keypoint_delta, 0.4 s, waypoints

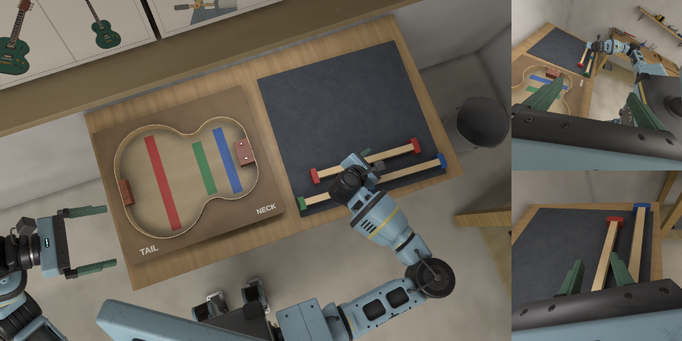R 370 1141 232, 60 61 52, 65 0 -76, 44. L -317 794 -5, 88 42 20, 32 -23 -92, 110. Base. Camera 1271, 0 99 17, 100 0 0

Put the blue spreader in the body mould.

R599516501559502446514501421 L500500500 B500500500
